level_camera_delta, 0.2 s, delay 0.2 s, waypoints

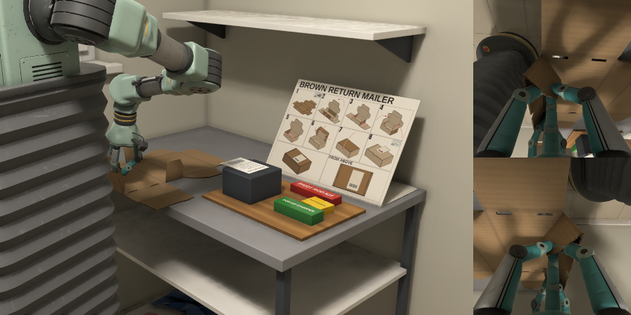R -319 536 1500, -15 98 12, -96 -11 -26, 0, tips 0 -8 145, 5 6 145, -4 5 146. L -406 534 1595, 15 98 -14, 23 10 97, 0, tips 0 9 145, 5 -5 146, -5 -4 146. Base. Camera 592, 0 31 95, 100 -1 0

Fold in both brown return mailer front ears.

R492502499495482504522t500521487i478483480m525483477 L500502490497523507525t500480487i474517477m526517477 B500500500
